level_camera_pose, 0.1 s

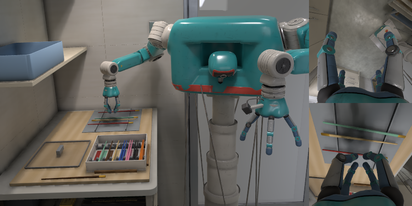R -234 512 1572, 0 100 -2, 80 -1 -61, 20, tips 0 -17 123, 17 0 123, 0 17 123, -17 0 123. L 305 377 838, 0 100 0, -94 0 35, 126, tips 0 73 123, 73 0 123, 0 -73 123, -73 0 123. Base. Camera 1387, -1 29 96, 100 4 0
R442628643500600498580499439020t500500500i500500500m500500500r500500500 L576594459500600500406500535126t500500500i500500500m500500500r500500500 B500500500

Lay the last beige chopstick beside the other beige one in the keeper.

R439634650500600498573499431020
